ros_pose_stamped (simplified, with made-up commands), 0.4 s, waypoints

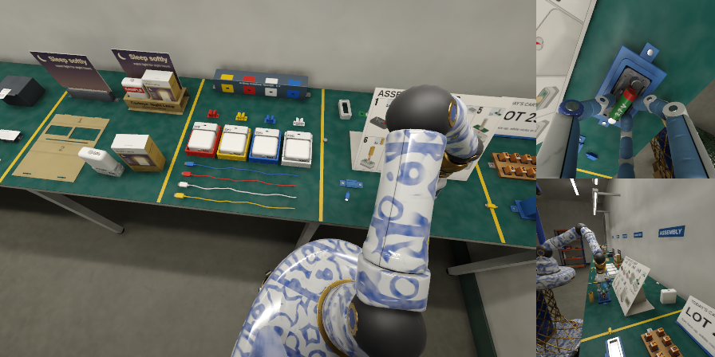R 524 -111 49, -2 -2 -100, -94 -34 2, 26, tips 0 -24 146, 15 11 144, -16 11 144. Base. Camera -2 180 787, 42 21 -88, 44 -90 0
pose: {position: {x: 0.5239, y: -0.1110, z: 0.0492}, orientation: {x: 0.819, y: -0.574, z: -0.003, w: 0.013}}
gripper: {position: 0.0257}
thumb: {thumb_x: 0.0000, thumb_y: -0.0245, thumb_z: 0.1460}
index: {index_x: 0.0150, index_y: 0.0114, index_z: 0.1442}
middle: {middle_x: -0.0160, middle_y: 0.0109, middle_z: 0.1442}
base: {forward: 0.0000, left: 0.0000, turn_left: 0.000}

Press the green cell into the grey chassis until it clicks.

pose: {position: {x: 0.5278, y: -0.1108, z: 0.0652}, orientation: {x: 0.819, y: -0.574, z: -0.004, w: 0.007}}
gripper: {position: 0.0191}
thumb: {thumb_x: 0.0000, thumb_y: -0.0177, thumb_z: 0.1464}
index: {index_x: 0.0148, index_y: 0.0087, index_z: 0.1461}
middle: {middle_x: -0.0147, middle_y: 0.0081, middle_z: 0.1463}
